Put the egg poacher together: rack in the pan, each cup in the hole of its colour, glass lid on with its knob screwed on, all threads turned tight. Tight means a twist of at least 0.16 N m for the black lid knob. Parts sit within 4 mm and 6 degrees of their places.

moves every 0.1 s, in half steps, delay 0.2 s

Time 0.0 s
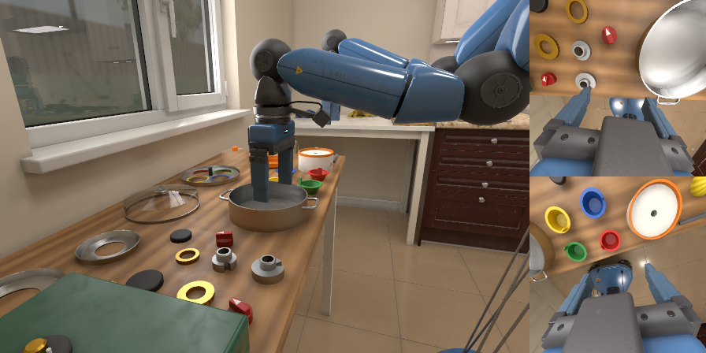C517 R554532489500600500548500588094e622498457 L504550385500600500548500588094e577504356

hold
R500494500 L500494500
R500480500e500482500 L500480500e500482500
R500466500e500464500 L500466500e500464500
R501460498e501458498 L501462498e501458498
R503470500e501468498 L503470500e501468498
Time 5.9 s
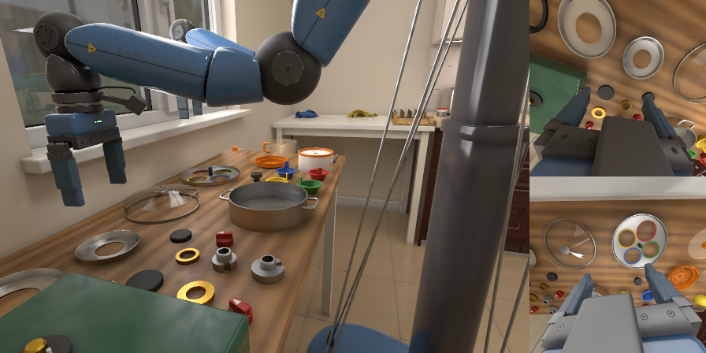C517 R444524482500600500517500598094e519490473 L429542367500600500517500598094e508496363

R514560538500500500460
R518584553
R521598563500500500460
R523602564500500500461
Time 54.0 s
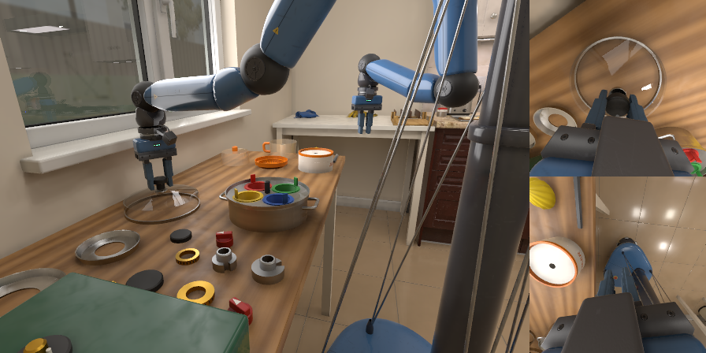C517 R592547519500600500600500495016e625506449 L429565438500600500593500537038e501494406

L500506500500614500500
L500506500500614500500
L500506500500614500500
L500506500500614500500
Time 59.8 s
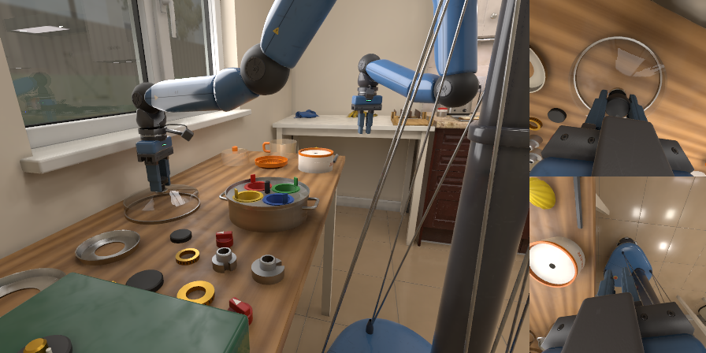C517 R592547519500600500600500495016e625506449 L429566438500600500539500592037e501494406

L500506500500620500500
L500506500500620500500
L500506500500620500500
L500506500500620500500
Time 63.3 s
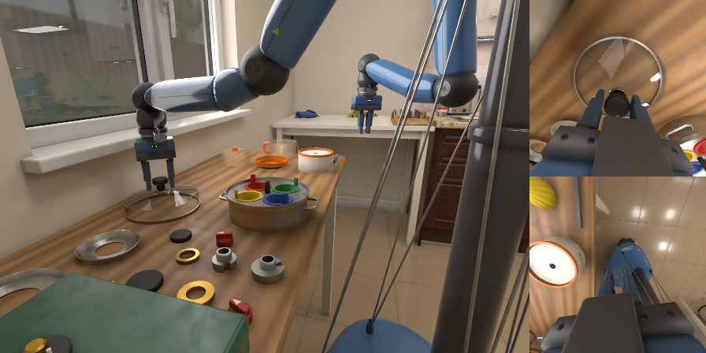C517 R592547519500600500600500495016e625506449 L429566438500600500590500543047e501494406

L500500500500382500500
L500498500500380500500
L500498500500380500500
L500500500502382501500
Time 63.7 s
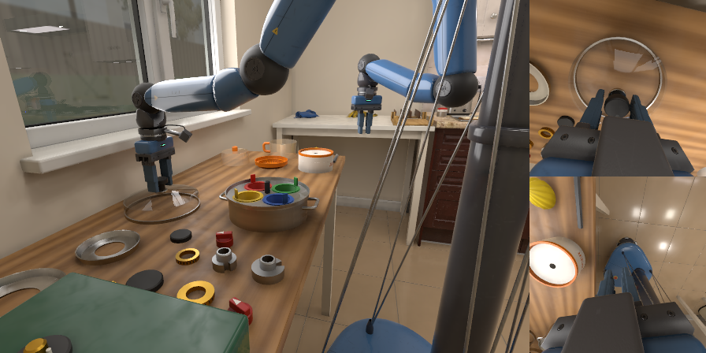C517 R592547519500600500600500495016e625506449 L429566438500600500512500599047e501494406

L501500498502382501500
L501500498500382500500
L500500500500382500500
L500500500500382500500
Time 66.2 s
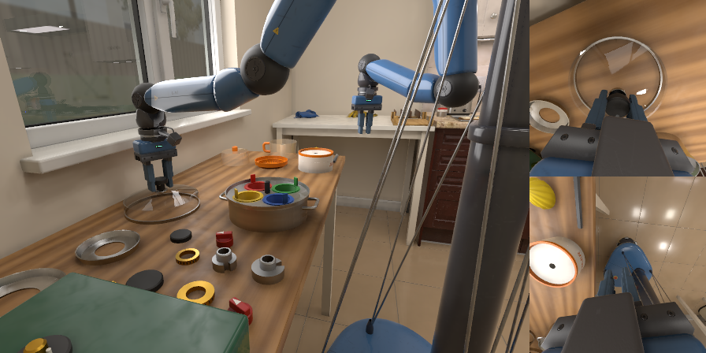C517 R592547519500600500600500495016e625506449 L429566438500600500588500548037e500493406

L500506500500620500500
L500506500500620500500
L500506500500622500500
L500506500500622500500
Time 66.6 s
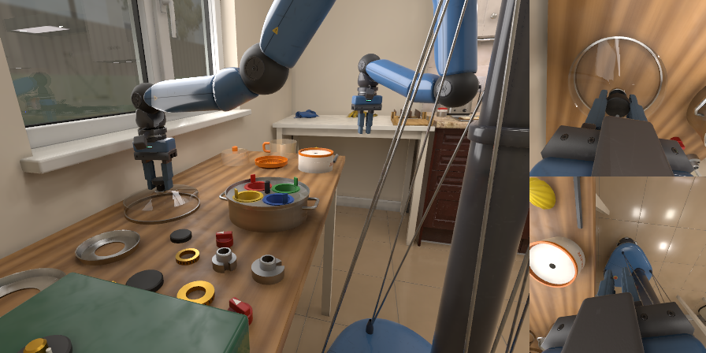C517 R592547519500600500600500495016e625506449 L429566438500600500592500461037e500493406

L500506500500620500500
L500506500500620500500
L500506500500620500500
L500506500500592500500
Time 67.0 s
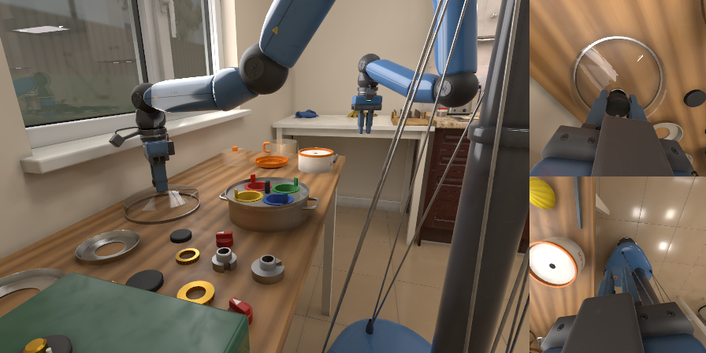C517 R592547519500600500600500495016e625506449 L429566438500600500527500404037e500493406

L500506500500546500500
hold
hold
L500506500500500500510
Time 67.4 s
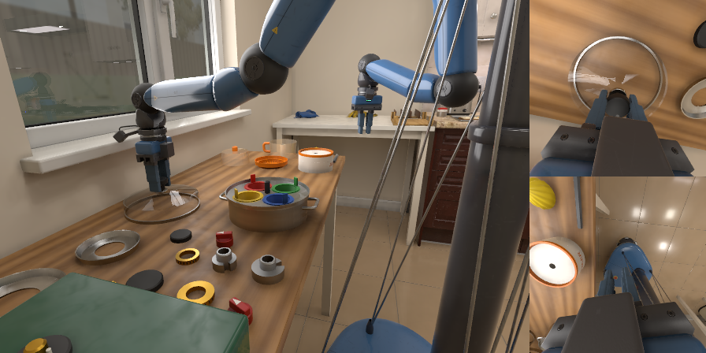C517 R592547519500600500600500495016e625506449 L429566438500600500474500404037e500493406

hold
hold
hold
hold
L500500500
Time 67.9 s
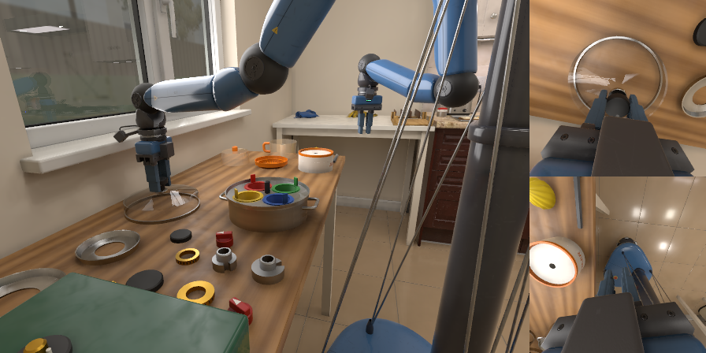C517 R592547519500600500600500495016e625506449 L429566438500600500474500404046e500493406

L500498500500492500500
L503496500500450500500
L500492500500406500500
L500494500500386500500
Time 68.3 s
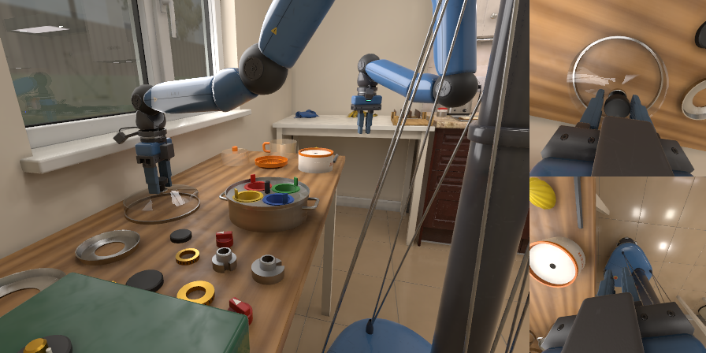C517 R592547519500600500600500495016e625506449 L429567438500600500489500401047e500493406

L500498500500382500500
L500502500500382500500
L500500500500380500500
L500500500500380500500
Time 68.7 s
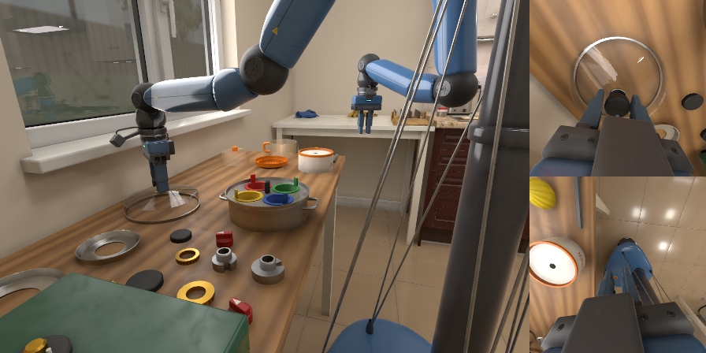C517 R592547519500600500600500495016e625506449 L429566438500600500570500428047e501494406

L501500498500382500500
L500500500500382500500
L500500500500382500500
L500498500500382500500
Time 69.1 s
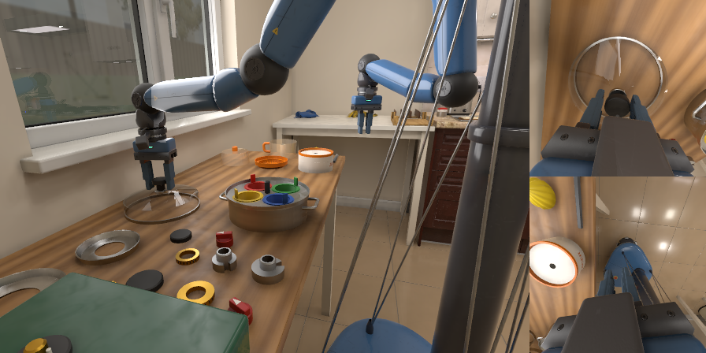C517 R592547519500600500600500495016e625506449 L429566438500600500600500510047e501494406

L500498500500380500500
L500500500500380500500
L500500500500382500500
L500500500500382500500
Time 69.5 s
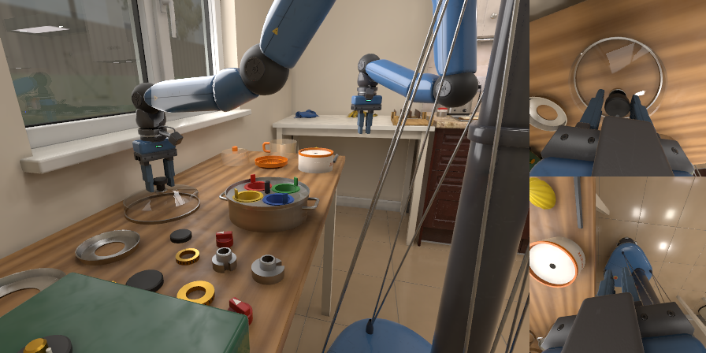C517 R592547519500600500600500495016e625506449 L429566438500600500554500584047e501494406

L500500500500382500500
L501500498500382500500
L501498498500380500500
L500498500502380501500
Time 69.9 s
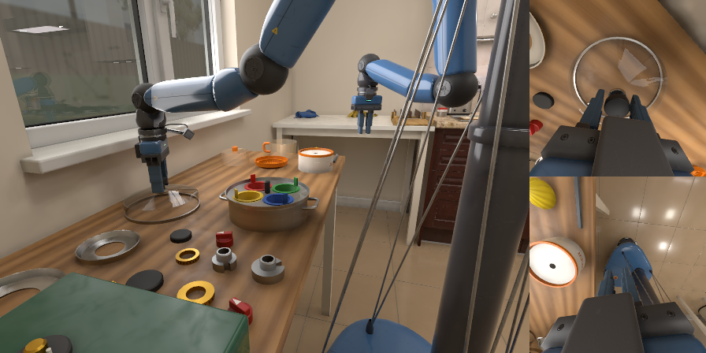C517 R592547519500600500600500495016e625506449 L429566438500600500468500595047e500493406

L500500500502382501500
L500500500500382500500
L500500500500390500479
L502500501500432500500
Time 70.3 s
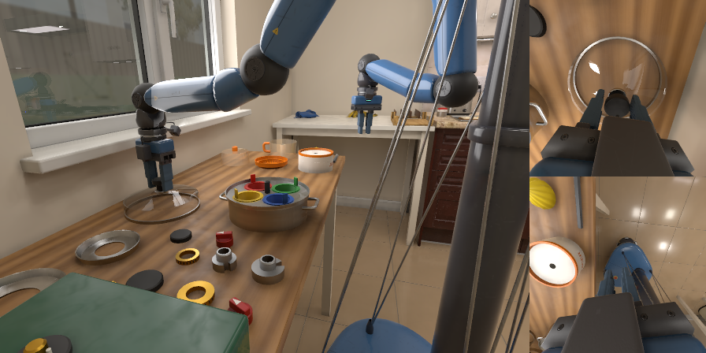C517 R592547519500600500600500495016e625506449 L429566438500600500406500534047e501494406

L502500501500476500500
hold
hold
hold
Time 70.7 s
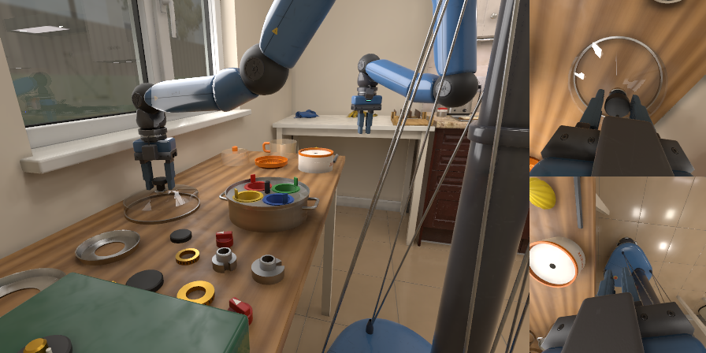C517 R592547519500600500600500495016e625506449 L429566438500600500400500504038e501494406

L501500498500508500500
L501502498500550500500
L501504498500594500500
L500506500500614500500
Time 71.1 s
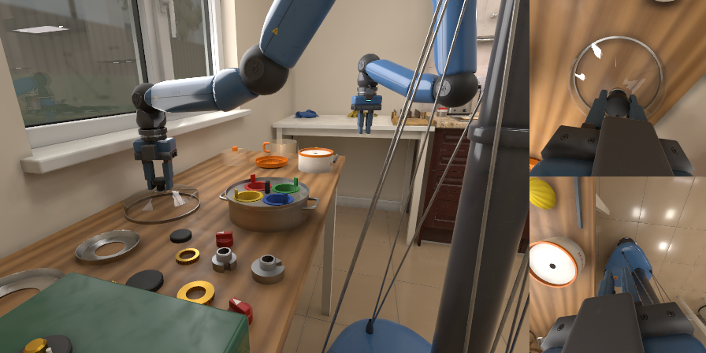C517 R592547519500600500600500495016e625506449 L429566438500600500402500520038e501494406

L498506499500618500500
L498506499500620500500
L498506499500620500500
L498506499500620500500
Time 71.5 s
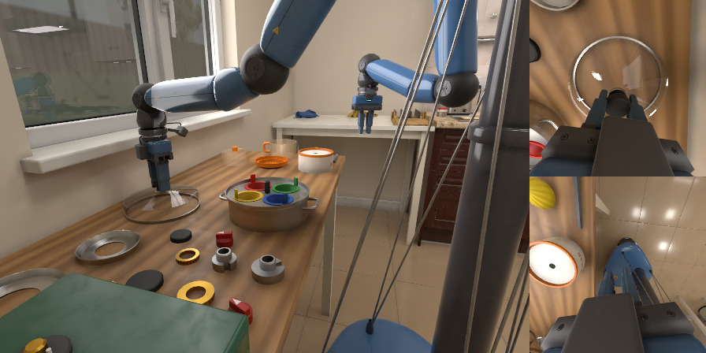C517 R592547519500600500600500495016e625506449 L429566438500600500452500588038e500493406

L498506499500620500500
L500506500500620500500
L500506500500620500500
L499506502500620500500
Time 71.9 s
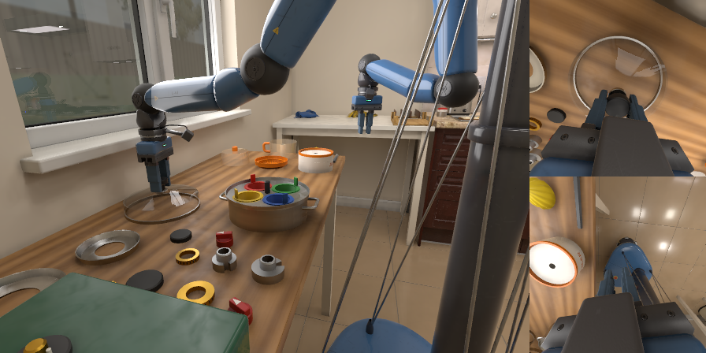C517 R592547519500600500600500495016e625506449 L429566438500600500539500592038e501494406

L499506502500618500500
L499506502500618500500
L499506502500620500500
L500506500500620500500
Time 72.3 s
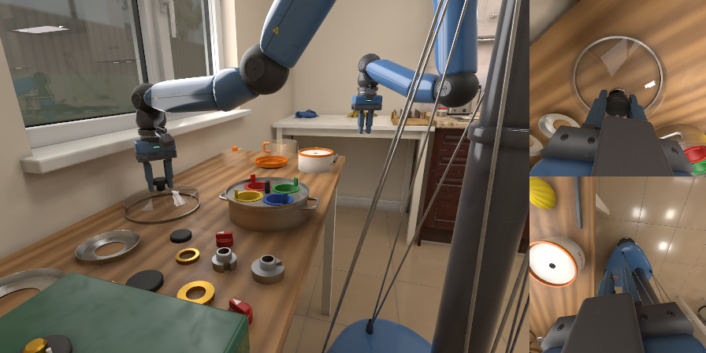C517 R592547519500600500600500495016e625506449 L429566438500600500596500527038e500493406

L500506500500620500500
L500506500500620500500
L502506501500620500500
L502506501500620500500
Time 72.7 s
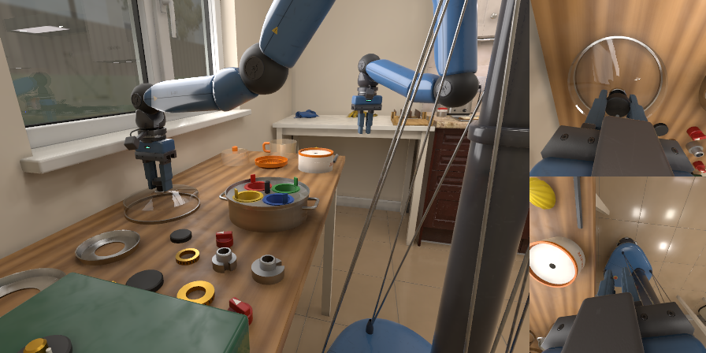C517 R592547519500600500600500495016e625506449 L429566438500600500581500441038e500493406

L502506501500620500500
L502506501500620500500
L502506501500610500500
L502506501500570500500
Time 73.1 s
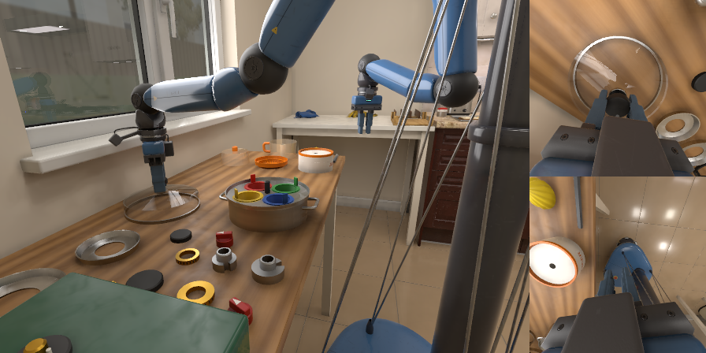C517 R592547519500600500600500495016e625506449 L429566438500600500504500400038e500493406

hold
hold
hold
L503506500500500500510
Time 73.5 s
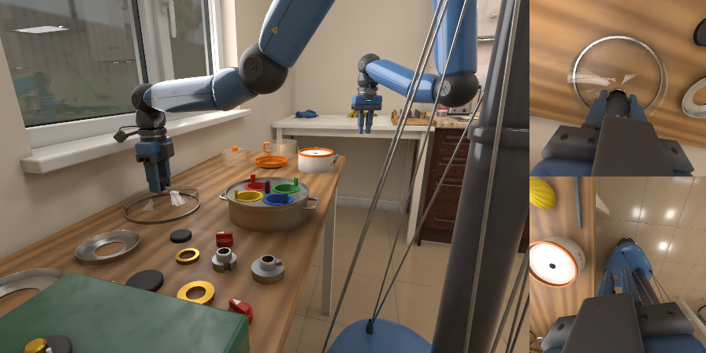C517 R592547519500600500600500495016e625506449 L429566438500600500474500403038e500493406

L503506500500500500509
hold
hold
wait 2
L500496500500474500500
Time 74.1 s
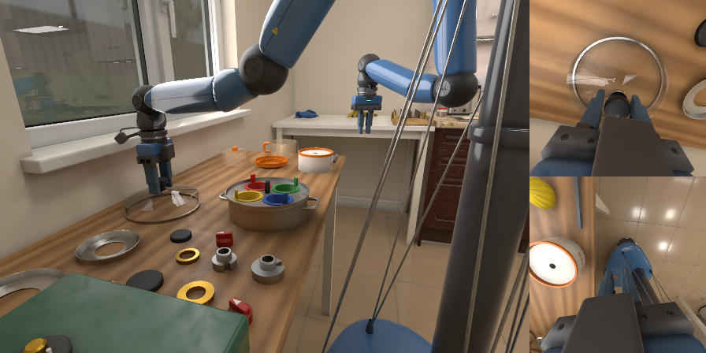C517 R592547519500600500600500495016e625506449 L429567438500600500474500404047e500493406

L500494500500426500500
L497494500500392500500
L500496500500382500500
L500498500500382500500
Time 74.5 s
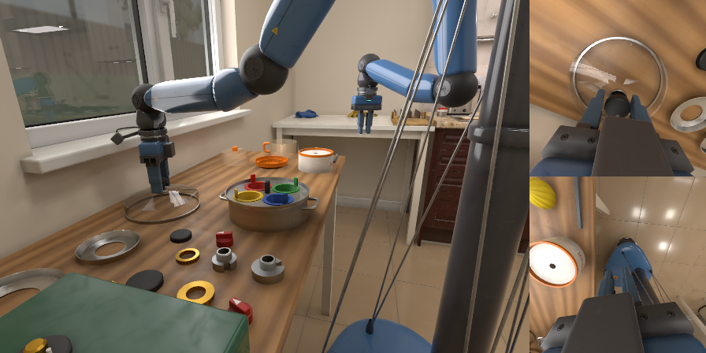C517 R592547519500600500600500495016e625506449 L429566438500600500521500402047e500493406

L500500500500382500500
L500500500500382500500
L500500500500382500500
L501500498500380500500
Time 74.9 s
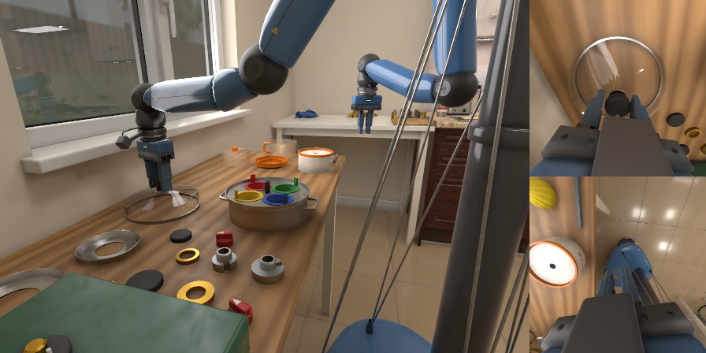C517 R592547519500600500600500495016e625506449 L429566438500600500589500455047e500493406

L501500498500380500500
L500500500500382500500
L500500500500382500500
L500500500500382500500
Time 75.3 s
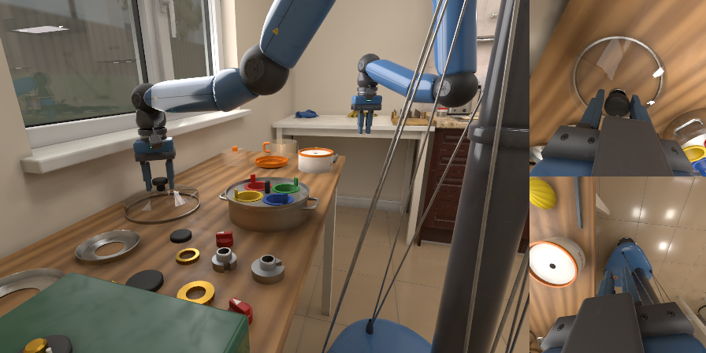C517 R592547519500600500600500495016e625506449 L429566438500600500591500542047e501494406

L500500500500382500500
L500498500500382500500
L500498500500380500500
L500500500500380500500
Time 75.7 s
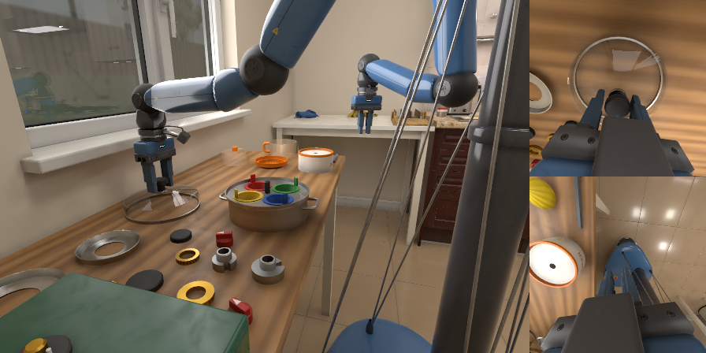C517 R592547519500600500600500495016e625506449 L429566438500600500524500597047e501494406

L500500500500382500500
L500500500500382500500
L500500500500382500500
L500498500502408501480
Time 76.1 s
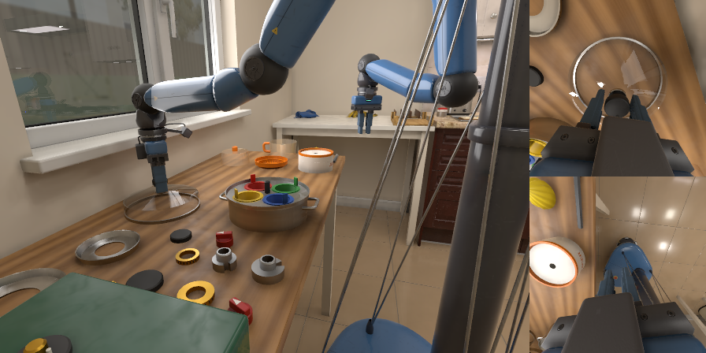C517 R592547519500600500600500495016e625506449 L429566438500600500448500585047e500493406

L500498500502456501500
hold
hold
L500500500500500500500
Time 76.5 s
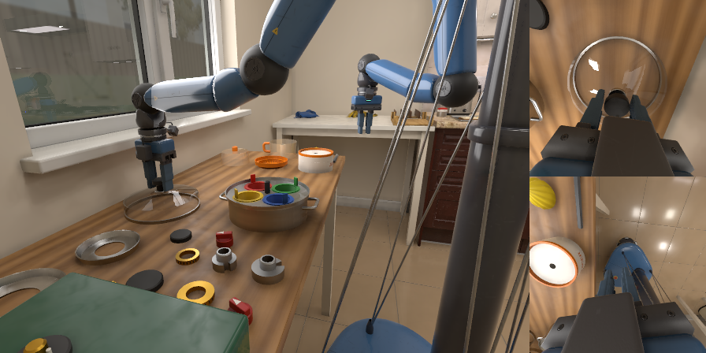C517 R592547519500600500600500495016e625506449 L429566438500600500412500547047e501494406

hold
L500502500500526500500
L500504500500574500500
L500506500500608500500
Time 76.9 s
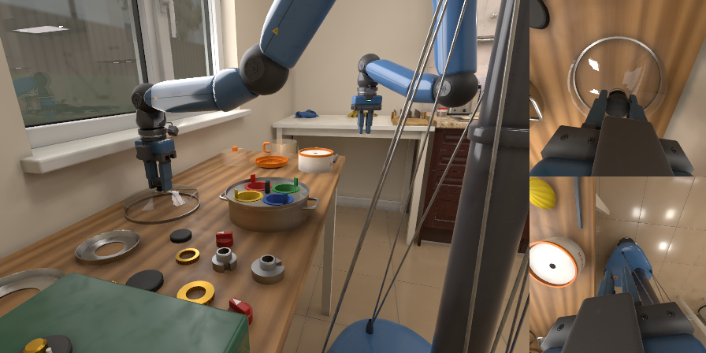C517 R592547519500600500600500495016e625506449 L429566438500600500415500553038e501494406

L500506500500618500500
L501506498500620500500
L501506498500620500500
L500506500500620500500
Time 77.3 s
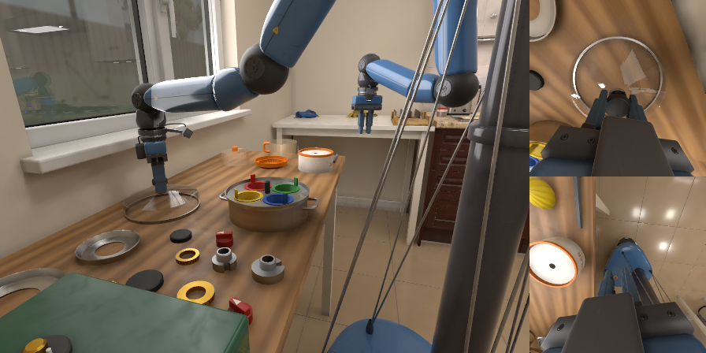C517 R592547519500600500600500495016e625506449 L429566438500600500484500599037e500493406

L500506500500620500500
L500506500500620500500
L500508500500620500500
L500508500500620500500
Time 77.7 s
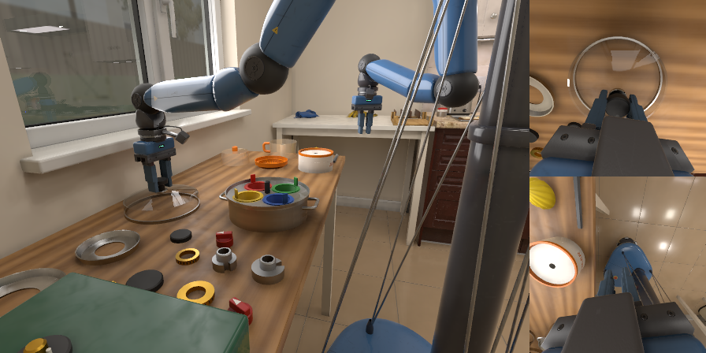C517 R592547519500600500600500495016e625506449 L429566438500600500567500575037e500493406

L500508500500620500500
L501510498500620500500
L501510498500620500500
L500510500500620500500
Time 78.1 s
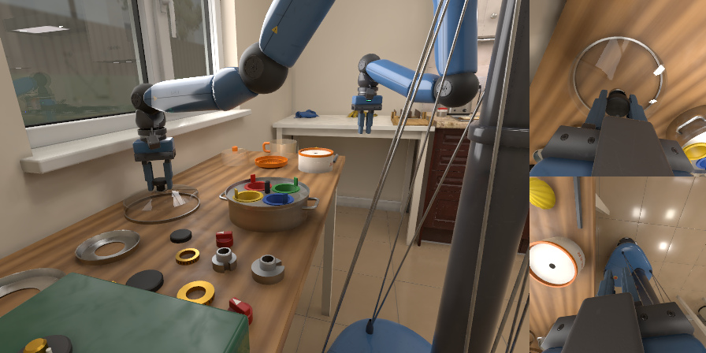C517 R592547519500600500600500495016e625506449 L429566438500600500600500494037e500493406

L500512500500620500500
L500512500500612500500
L500512500500598500500
L500512500500584500500
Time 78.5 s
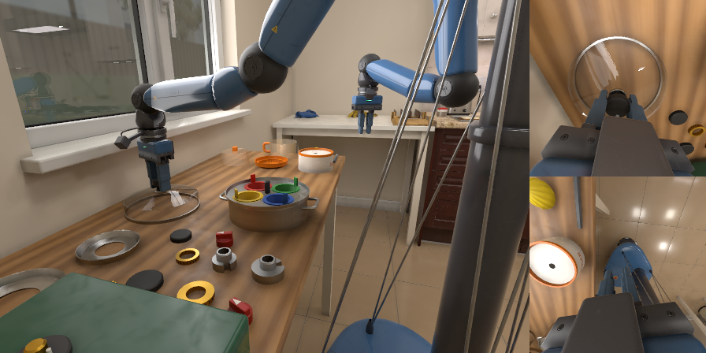C517 R592547519499600500600501495016e625506449 L429566438500600500567500426037e500493406

L500512500500572500500
L500512500500566500500
L500512500500560500500
L500512500500554500500
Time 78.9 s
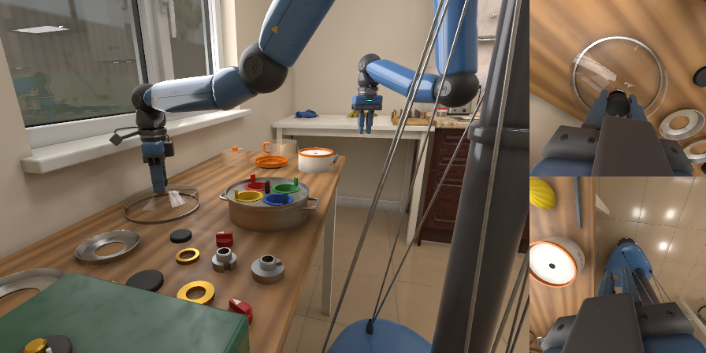C517 R592547519499600500600501495016e625506449 L429566438500600500508500400037e500493406

L500512500500548500500
L500512500500534500500
hold
hold
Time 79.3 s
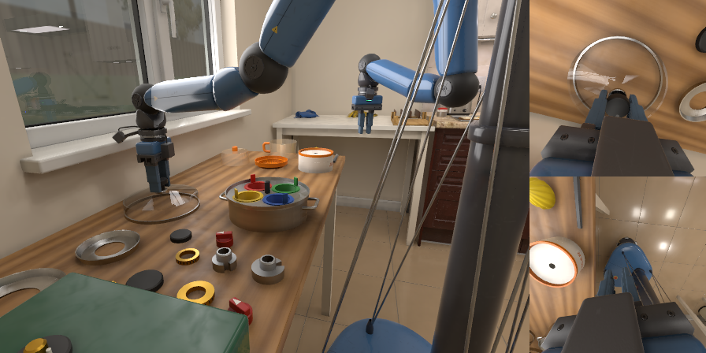C517 R592547519500600500600500495016e625506449 L429566438500600500477500403038e500493406

hold
L503494500
L503474500500504500500
L497442500502502501500
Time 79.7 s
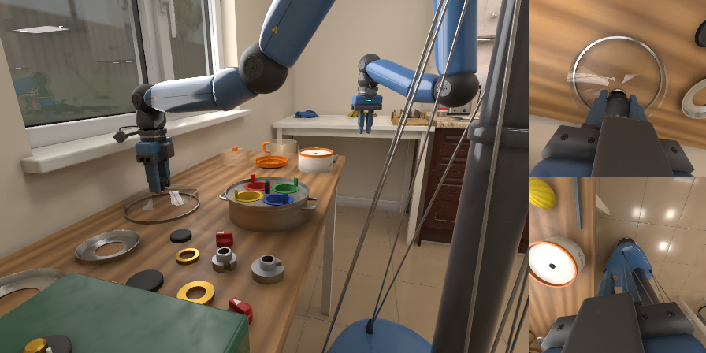C517 R592547519500600500600500495016e625506449 L429566438500600500475500403038e501494406

L500418500503500502500
L503406500503500502500
L511408498503500502500
L538428493
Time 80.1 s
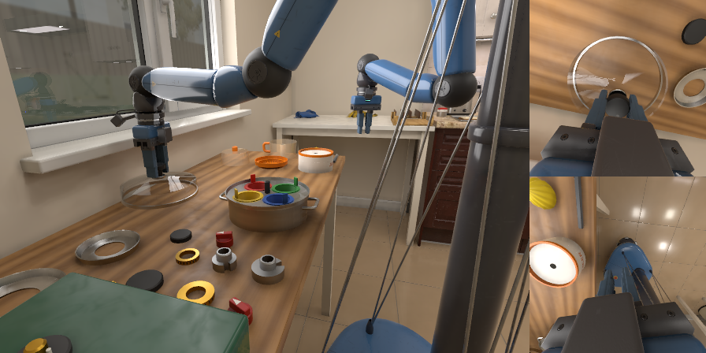C517 R592546519500600500600500495016e624506449 L429551438498600501474501404038e503495405

L569454487500498500500
L592478483500496500500
L604492480500496500500
L610498479
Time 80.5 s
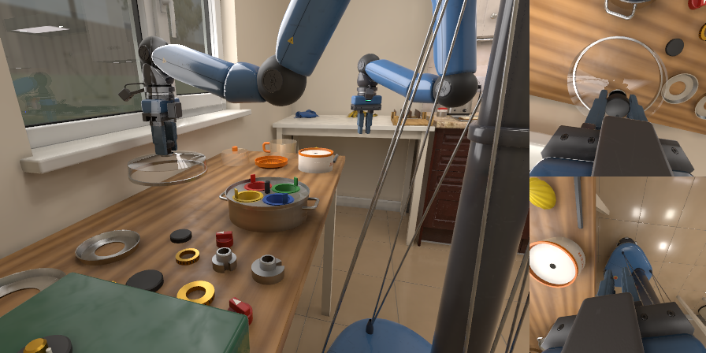C517 R591547519500600500600500495016e625506449 L442540436497600502475502403038e513501401

L610498479500496500500
L610498479
L610500479500496497500
L610500479500496497500
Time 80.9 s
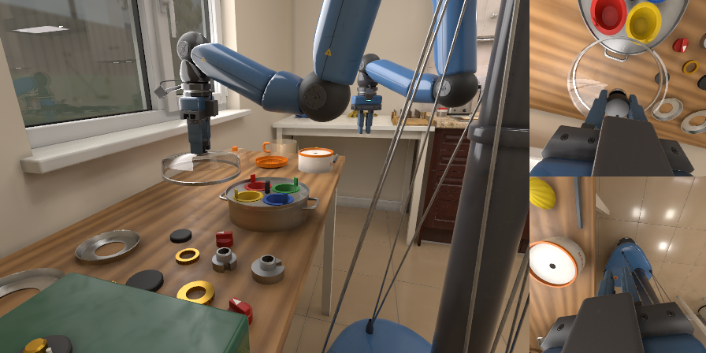C517 R592547519500600500600500495016e625506449 L466540431497600502477502403038e533507392

L610500479500496500500
L607500479500496500500
L599500481
L575498486501498498500
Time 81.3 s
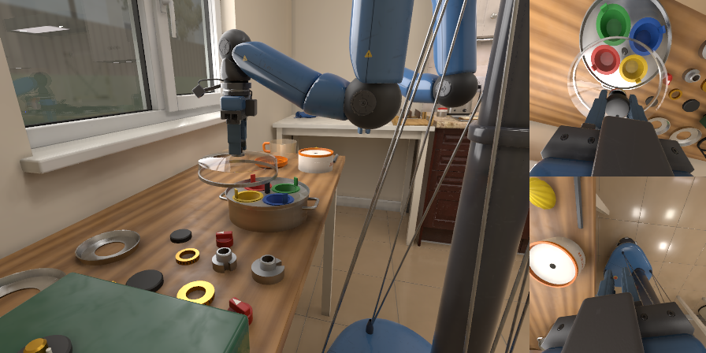C517 R592547519500600500600500495016e625506449 L489540427497600502480502402038e552508381

L547498490
L522500497
hold
hold
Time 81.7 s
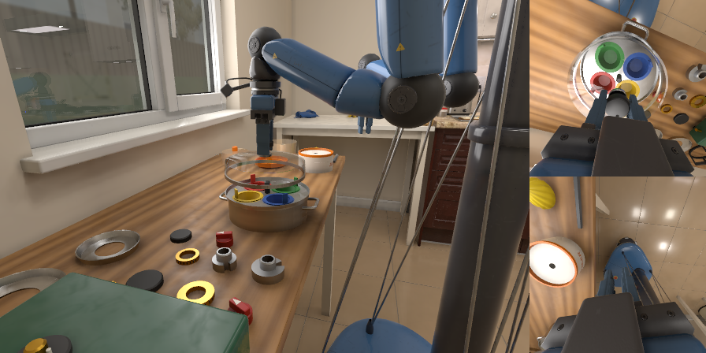C517 R592546519500600500600500495016e625506449 L501540424497600503481502402038e560507374

hold
hold
hold
L501512498497498498500
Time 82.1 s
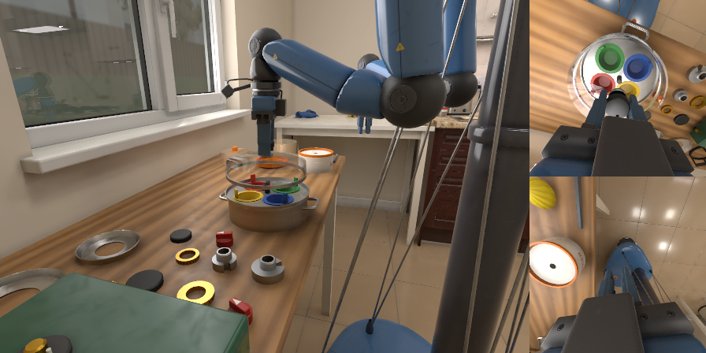C517 R592547519500600500600500495016e625506449 L500540424498600503481502402038e560507374

L504528498494498495500
L503540500495500496500
L500546500
L501538498
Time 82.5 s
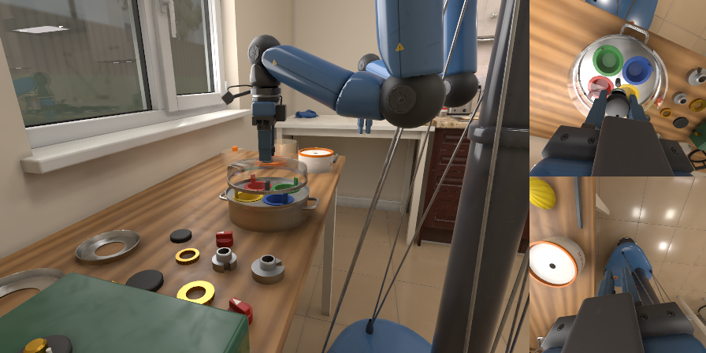C517 R592547519500600500600500495016e625506449 L501546424500600500482500402038e559507374

L501524498
hold
L501502498
hold
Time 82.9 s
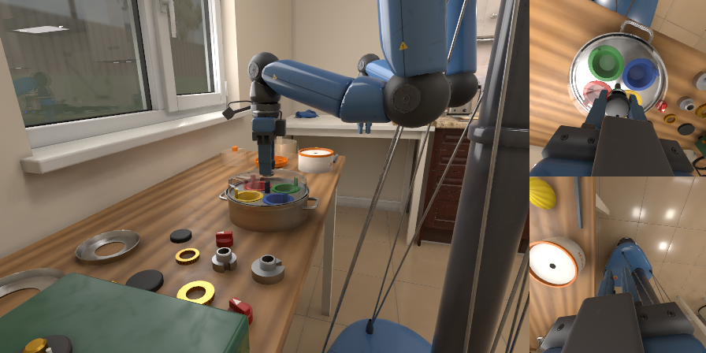C517 R592546519500600500600500495016e625506449 L501552424500600500482500402038e560507373

hold
L500504500500500500522
hold
hold
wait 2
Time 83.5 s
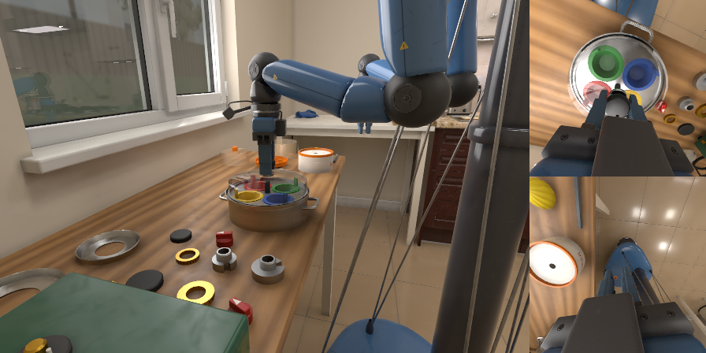C517 R592547519500600500600500495016e625506449 L501552424500600500482500402038e560507373

hold
hold
hold
L501490498
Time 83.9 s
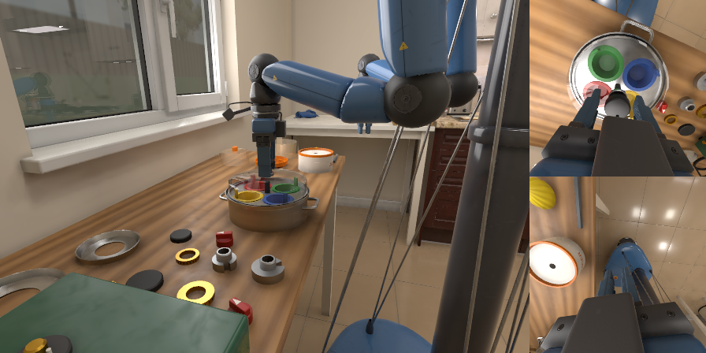C517 R592547519500600500600500495016e625506449 L501553424500600500482500402060e561507373

L500474500
L485460504
L458454509
L426464505
